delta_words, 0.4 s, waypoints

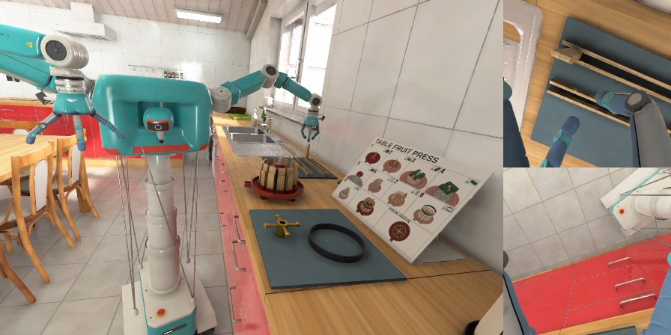R -432 170 597, 0 100 -1, 80 0 59, 126, tips 0 -95 108, 95 0 109, 0 95 109, -93 0 110. L 358 249 1364, 3 99 14, 97 1 -25, 28, tips 0 21 123, 96 0 109, 0 -20 123, -96 0 109. Base. Camera 416, 3 32 95, 100 -8 0

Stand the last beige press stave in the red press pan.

R right 0 tipaway 0t500500500i500500500m500500500r498500498 L right 22 down 29 away 57 ccw 22 close 1t500499499i501500500m500501500r499500500 B500500500
